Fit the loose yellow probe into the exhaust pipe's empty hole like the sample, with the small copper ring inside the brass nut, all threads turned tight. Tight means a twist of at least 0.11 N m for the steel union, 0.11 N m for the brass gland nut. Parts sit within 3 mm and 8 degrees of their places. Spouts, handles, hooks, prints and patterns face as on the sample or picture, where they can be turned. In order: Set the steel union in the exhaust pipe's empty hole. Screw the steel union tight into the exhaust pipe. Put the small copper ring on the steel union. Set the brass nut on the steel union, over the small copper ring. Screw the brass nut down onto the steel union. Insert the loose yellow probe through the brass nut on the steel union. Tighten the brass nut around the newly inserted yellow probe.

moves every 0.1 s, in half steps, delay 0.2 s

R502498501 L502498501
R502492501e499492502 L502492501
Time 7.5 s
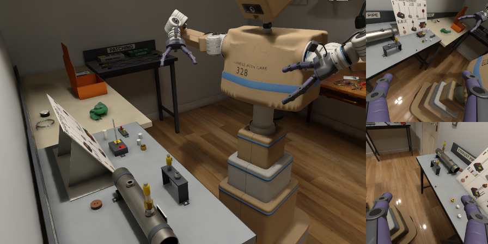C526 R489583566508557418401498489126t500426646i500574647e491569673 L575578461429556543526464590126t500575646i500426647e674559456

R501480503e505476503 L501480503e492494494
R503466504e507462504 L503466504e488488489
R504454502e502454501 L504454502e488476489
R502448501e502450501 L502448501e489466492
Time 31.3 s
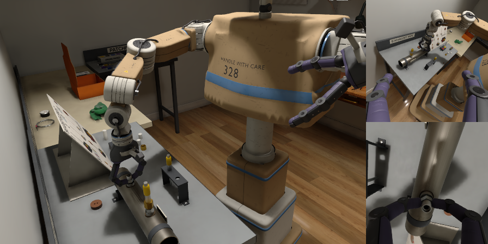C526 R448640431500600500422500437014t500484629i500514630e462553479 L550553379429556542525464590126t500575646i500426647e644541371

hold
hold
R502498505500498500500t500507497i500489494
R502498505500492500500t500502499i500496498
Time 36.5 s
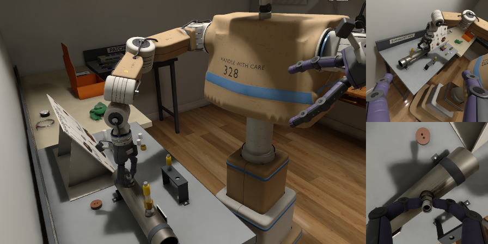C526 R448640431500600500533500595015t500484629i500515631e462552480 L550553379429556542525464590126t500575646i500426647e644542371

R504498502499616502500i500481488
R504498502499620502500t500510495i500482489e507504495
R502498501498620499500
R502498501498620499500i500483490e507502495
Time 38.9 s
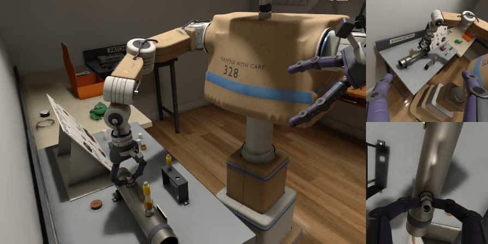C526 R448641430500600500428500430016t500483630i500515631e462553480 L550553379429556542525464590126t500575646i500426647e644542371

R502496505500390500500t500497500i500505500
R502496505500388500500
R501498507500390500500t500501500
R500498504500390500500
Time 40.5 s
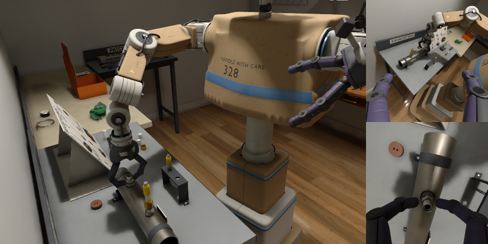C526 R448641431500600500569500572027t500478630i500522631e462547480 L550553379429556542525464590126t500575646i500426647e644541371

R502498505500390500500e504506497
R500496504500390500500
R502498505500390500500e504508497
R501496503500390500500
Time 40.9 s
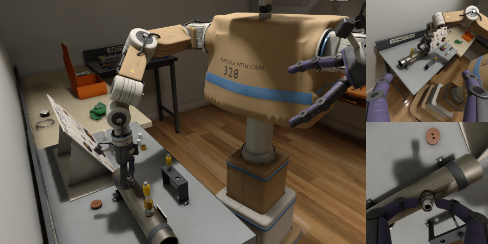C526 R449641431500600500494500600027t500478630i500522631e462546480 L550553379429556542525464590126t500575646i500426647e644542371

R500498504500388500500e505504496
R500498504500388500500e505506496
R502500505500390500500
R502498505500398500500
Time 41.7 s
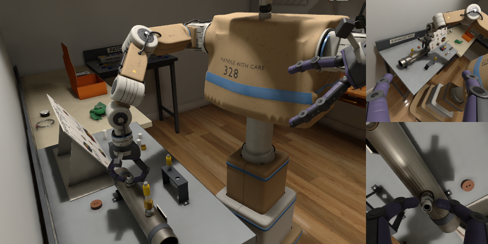C526 R448641431499600500400499509027t500478630i500522631e463544479 L550553379429556542525464590126t500575646i500426647e644542371

R500498504498506499500t500505500i500495500
R500498504498512499500
R502498505500526500500i500495500
R502498505500546500500t500503500i500495500
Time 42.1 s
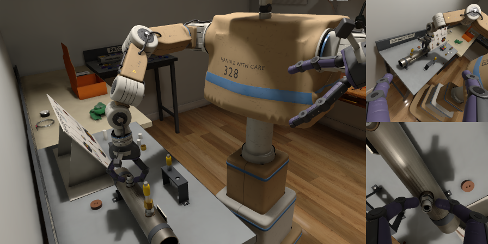C526 R448641431500600500401500511023t500480630i500520631e463544479 L550553379429556542525464590126t500575646i500426647e644542371

R502496505500576500500t500498500i500495500
R500496504500598500500t500504497i500490495
R502498505500606500500t500511492i500481487
R503498504500610500500t500516489i500476482
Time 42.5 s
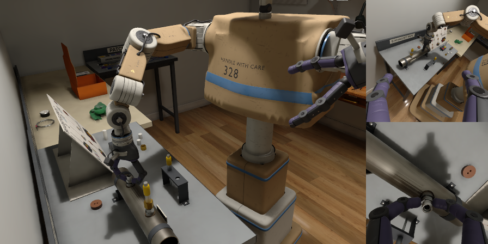C526 R448641431500600500414500552017t500482631i500516631e462546480 L550553379429556542525464590126t500575646i500426647e644542371

R503496504500612500500t500514492i500479485
R504496505500610500500t500514492i500478486
R504496505500612500500t500513493i500479487
R504496505500612500500t500512494i500480488e507508495
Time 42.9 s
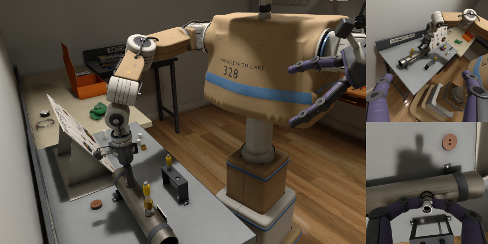C526 R448641431500600500478500598013t500484629i500514630e462550480 L550553379429556542525464590126t500575646i500426647e644542371

R504496505500610500500t500511494
R504496505500610500500i500481489e506502497
R505496503500610500500t500510495i500482490
R504496502500612500500t500509495i500483490e509500491
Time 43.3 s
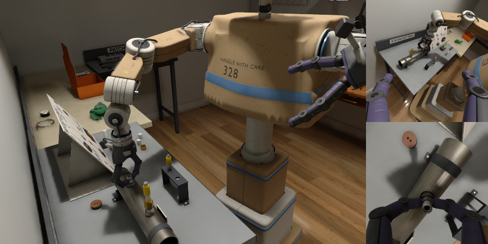C526 R448641431500600500557500582013t500485629i500515630e462553480 L550553379429556542525464590126t500575646i500426647e644542371

R504496502500610500500i500484491e509496491
R504496502500610500500t500509496
R504496502500610500500t500508496i500485491e510500494
R502498501498608499500
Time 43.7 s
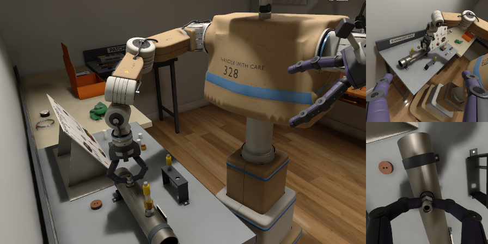C526 R448641431500600500599500514014t500484629i500515630e462553480 L550553379429556542525464590126t500575646i500426647e644542371

R502496501498610499500i500486492e505500496
R501496503500612500500e510498494
R501496503500610500500e508500490
R501496503500610500500e508502493
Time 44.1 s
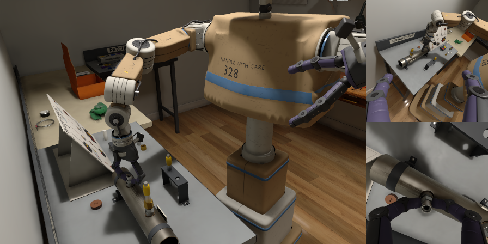C526 R449641431500600500578500438013t500484630i500514630e462553480 L550553379429556542525464590126t500575646i500426647e644542371

R501496503500610500500
R501496503500610500500e507502495
R501496503498610499500e502498496
R500496504499608502500e504498497
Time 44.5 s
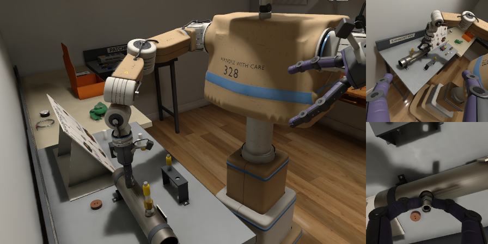C526 R449641431500600500518500402013t500484630i500514630e463554479 L550553379429556542525464590126t500575646i500426647e644542371

R500498504499610502500e503496495
R500496504500604500500
R500496504498566499500
R500496504498526499500
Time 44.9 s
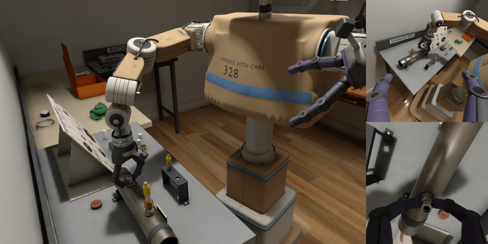C526 R449641430500600500433500425013t500484630i500514630e462553479 L550553379429556542525464590126t500575646i500426647e644542371

R500496504500504500500
hold
hold
R502496505500496500500t500506497i500490494
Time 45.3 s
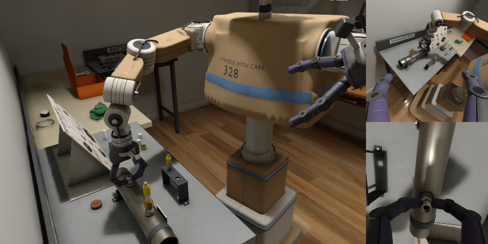C526 R448641430500600500419500441013t500484630i500514630e462554479 L550553379429556542525464590126t500575646i500426647e644542371

R502496505500492500500t500502499i500496498
R500496504500478500500t500499500i500501500
R502496505500458500500t500497500i500503500
R502498505500428500500t500495500i500505500
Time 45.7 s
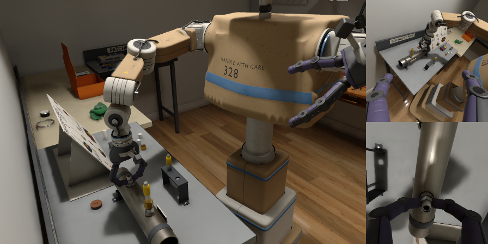C526 R448641430500600500422500438015t500483630i500514630e463553479 L550553379429556542525464590126t500575646i500426647e644542371

R502498505500404500500t500494500i500507500
R502498505498394499500t500497500i500505500
R502498505498390499500
R502498505500390500500t500501500e507478495
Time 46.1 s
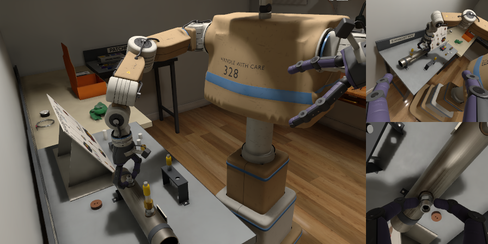C526 R448641430500600500468500405026t500477630i500520631e463552479 L550553379429556542525464590126t500575646i500426647e644542371

R502496505500390500500
R501496507500392500500e504498497
R500496504500394500500
R500498504500392500500e507506495
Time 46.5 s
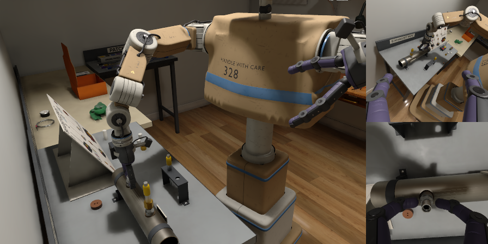C526 R448641431500600500547500412027t500478630i500521631e462547479 L550553379429556542525464590126t500575646i500426647e643542371

R500498504500390500500e503506495
R502498505500392500500e504506497 Le495498497
R502496505500392500500
R500496504500392500500e506504494
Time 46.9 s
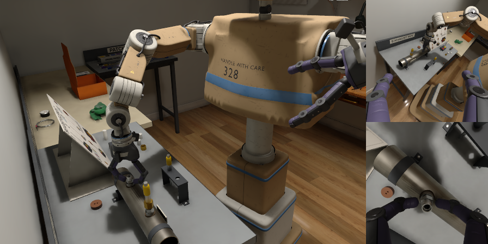C526 R448641431500600500596500473027t500478630i500521631e462547480 L550553379429556542525464590126t500575646i500426647e643542370

R502500505500392500500
R503498504500390500500e501504494
R501496503498390499500e503504495
R502498505500392500500e503508495
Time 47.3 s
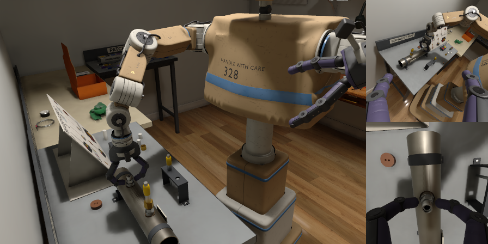C526 R448641431500600500586500551027t500478630i500521631e462547479 L550553379429556542525464590126t500575646i500426647e643542370

R502498505499390502500e502502496
R502500505500390500500e505504496
R500496504500392500500e505504496
R500496504500392500500e506506497
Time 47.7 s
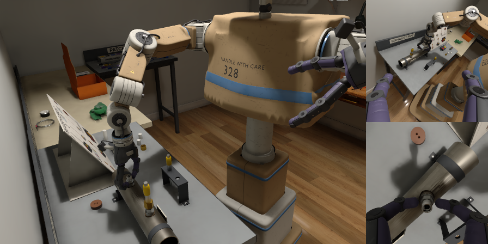C526 R449641431500600500532500595027t500478630i500521631e462547480 L550553379429556542525464590126t500575646i500426647e644542371

R500496504500398500500
R502498505500434500500
hold
hold
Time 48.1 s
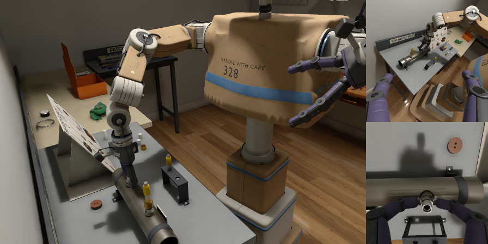C526 R448641431500600500450500587027t500478630i500521631e462546479 L550553379429556542525464590126t500575646i500426647e644542371

hold
R500498504498504499500t500505500i500495500
R500498504498510499500
R502498505500526500500i500495500
R502498505500548500500t500503500i500495500
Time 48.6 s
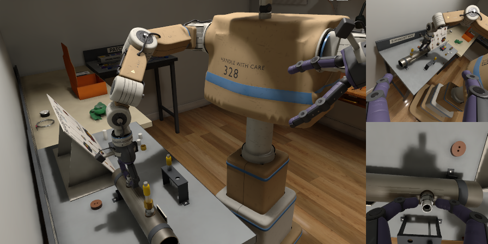C526 R448641431500600500447500585026t500479630i500521631e462546480 L550553379429556542525464590126t500575646i500426647e644542371

R500498504500576500500t500498500i500499500
R500498504500596500500t500505496i500490494
R503498504500606500500t500511492i500480487
R503496504500610500500t500516490i500475482
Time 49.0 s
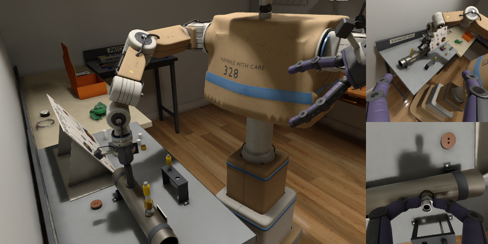C526 R448641431500600500480500598017t500483630i500516631e462548480 L550553379429556542525464590126t500575646i500426647e644542371

R503496504500610500500t500514492i500477484
R503496504500610500500t500515492i500476485
R504496505500608500500t500514493i500477486e507508492
R505496503500612500500t500513493i500478487e508498493
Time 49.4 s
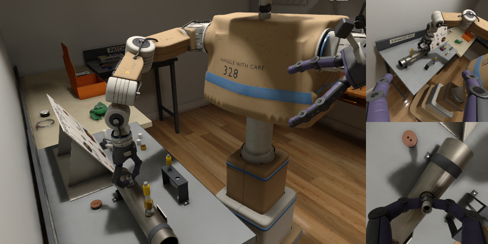C526 R448641431500600500556500583014t500484628i500514629e461552480 L549553379429556542525464590126t500575646i500426647e644542371

R504496502500612500500t500512493i500480487
R504496502498610499500t500511494i500481489e506500494
R502496501498608499500t500510495i500483490
R502498501501608498500i500484491e512502491
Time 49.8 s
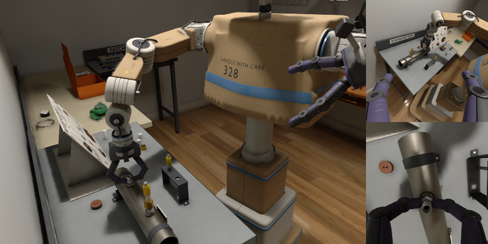C526 R448641431499600500599501516013t500484629i500514630e462553480 L550553379429556542525464590126t500575646i500426647e644542371

R501498503501610498500t500509495 Le493504496
R501496503500608500500t500508496i500486492e507498495
R501496503497608501500i500485492
R500496504498610499500i500486492e501502498
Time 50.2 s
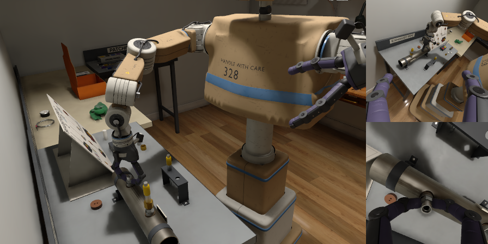C526 R449642431500600500585500447013t500484629i500514630e462553479 L550553379429556542525464590126t500575646i500426647e643542370

R500498504500610500500e510498494
R500498504500610500500
R500498504500608500500e507504495
R500498504500602500500
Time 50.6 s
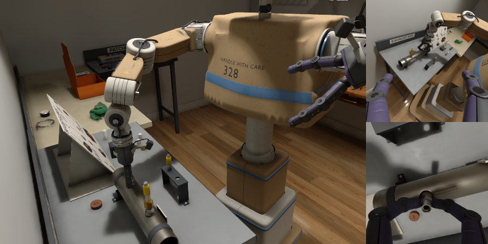C526 R449641431500600500510500400013t500484629i500514630e462553480 L550553379429556542525464590126t500575646i500426647e643542370

R500496504500564500500
hold
R502498505
hold
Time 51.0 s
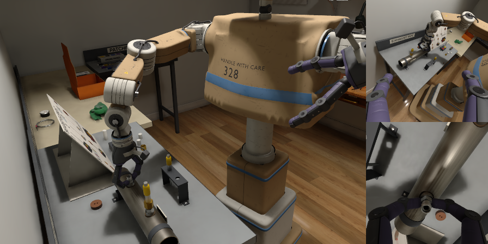C526 R448641430500600500446500416013t500484629i500514630e462554479 L550553379429556542525464590126t500575646i500426647e643542370

hold
Rt500506497i500489495
R502498505500494500500t500502499i500496498
R502498505500478500500t500499500i500501500e506490497
R502498505500458500500t500497500i500503500
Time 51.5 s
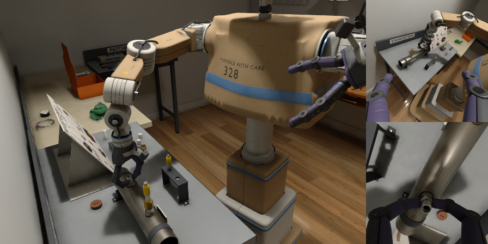C526 R448641431500600500445500416013t500484629i500514630e462554480 L550553379429556542525464590126t500575646i500426647e643542370

R502498505498436499500t500495500i500505500
R502498505498418499500t500494501i500507500
R502498505500414500500i500507501
R502496505500412500500t500499500i500504500
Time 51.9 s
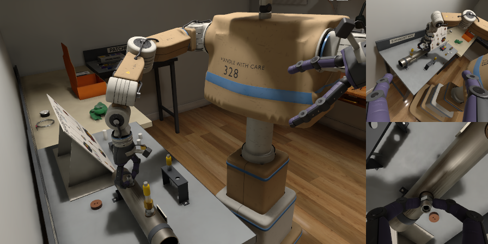C526 R449641430500600500472500404019t500481629i500516630e462552480 L550553379429556542525464590126t500575646i500426647e643542370

R503496504500412500500t500501500i500501500
R500498504500410500500
R500498504500410500500t500501500i500499500
R502496505500418500500e505500496
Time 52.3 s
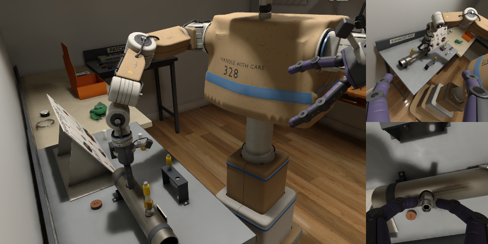C526 R449641431500600500537500407028t500477630i500522630e462549480 L550553379429556543525464590126t500575646i500426647e643542370

R502496505499448502500
R500498504499482502500
hold
hold
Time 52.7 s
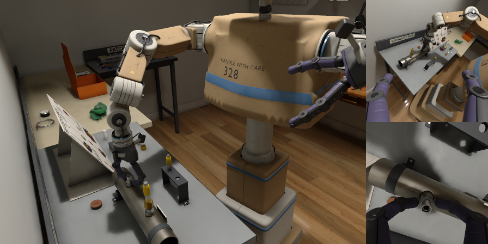C526 R449641431500600500579500439027t500478630i500521630e462547480 L550553379429556542525464590126t500575646i500426647e643542370

R502496505499504497500t500505500i500494500
R502496505499510497500t500501499i500498499
R502498505500528500500t500507497i500489495
R502498505500546500500t500508500i500495500
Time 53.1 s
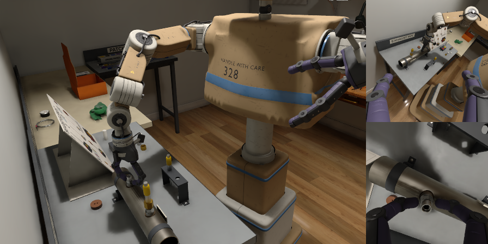C526 R449641431500600500581500441025t500479630i500520630e462547480 L550553379429556542525464590126t500575646i500426647e643542370

R500498504500566500500
R501498503500580500500t500502499i500494498
R503500504500588500500t500507493i500483489
R503500504500588500500t500514488i500474480
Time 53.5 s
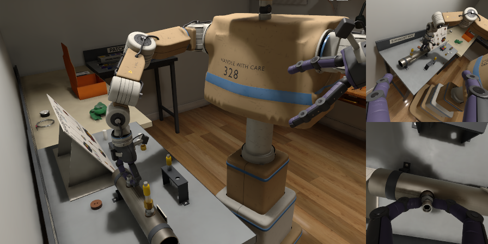C526 R448641431500600500564500423015t500484630i500516630e462549480 L550553379429556542525464590126t500575646i500426647e643542370

R502498505500578500500i500476483
R502498505500568500500t500517490i500474482
R502498505500554500500e509504491
R502498505500542500500
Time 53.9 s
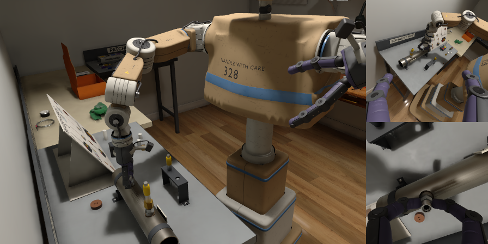C526 R448641431500600500499500400014t500484629i500515629e462553480 L550553378429556543525464590126t500575646i500426647e643542370

R502498505500524500500t500518489i500473481
hold
hold
hold
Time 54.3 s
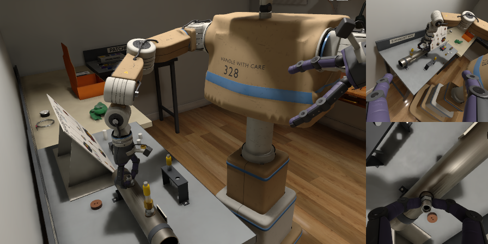C526 R449641431500600500469500405015t500483630i500515630e462553480 L550553379429556542525464590126t500575646i500426647e644542371

Rt500514492i500478487
Rt500505497i500492496
Rt500499500i500501500
R500496504t500497500i500503500
R500480504t500497500e505482496
R503464506e496466500
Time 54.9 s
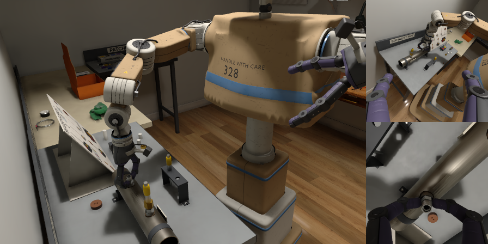C526 R449641431500600500469500405017t500482630i500516630e462553480 L550553379429556542525464590126t500575646i500426647e644542370

R508456518e482460515
R513460534i500501500e469460531
R523478563e455466553
R536496588500498500500e445476572
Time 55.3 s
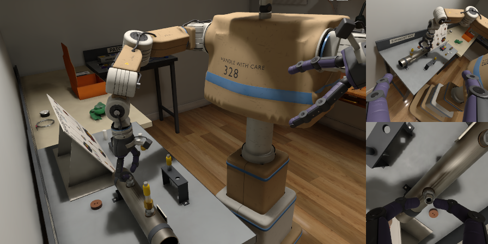C526 R449634432500600500468500405021t500480630i500518630e460547482 L550553378429556543525464590126t500575646i500426647e644542371

R543512601e453492570
R544522604501498498500
R544528599501496498500t500501500
R544532599
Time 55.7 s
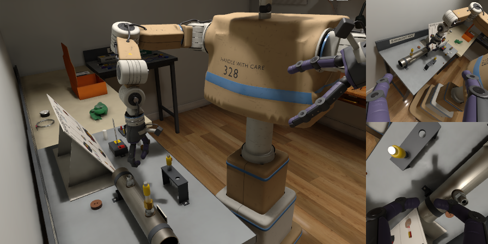C526 R457635450499600499469499405022t500480630i500519630e449542497 L550553379429556543525464590126t500575646i500426647e644542370

R542534598501496498500
R542538598
R542540598501498498500e485528544
R541542595501498498500e489532542
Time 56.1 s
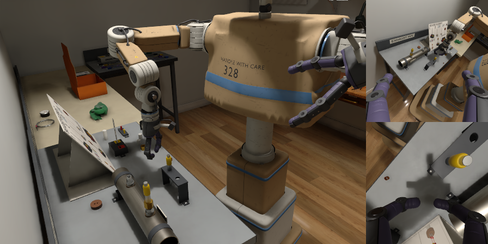C526 R466642471500600499472499404021t500481630i500519630e442546510 L550553379429556543525464590126t500575646i500426647e644542370

R540542590501496498500e493546542
R534540580
R525532564
R516520541
